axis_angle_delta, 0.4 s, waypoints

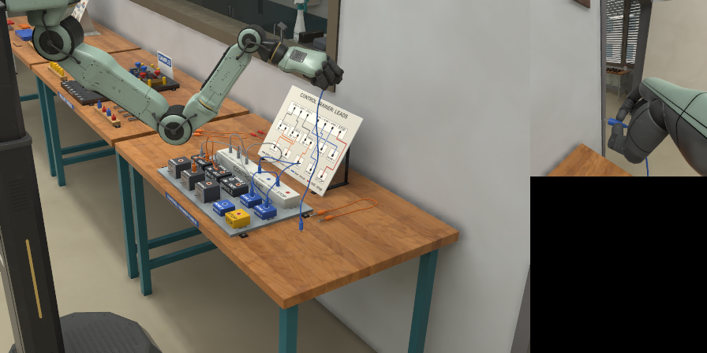R 706 -444 496, 63 -11 -77, 20 -93 30, 0, tips 24 42 129, 25 67 131, 8 54 76, -13 51 67. Base. Camera -401 -1842 1078, 48 76 -44, 85 -53 1

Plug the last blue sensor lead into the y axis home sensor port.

position: 0.2 0.0 -0.1; rotation: -0.01 1.00 0.02 0.2; thumb: 0.1 0.5 -0.2; index: 0.1 -0.6 -0.3; middle: 0.0 0.0 0.1; ring: 0.0 0.0 0.0
base: -4.8 0.0 0.1
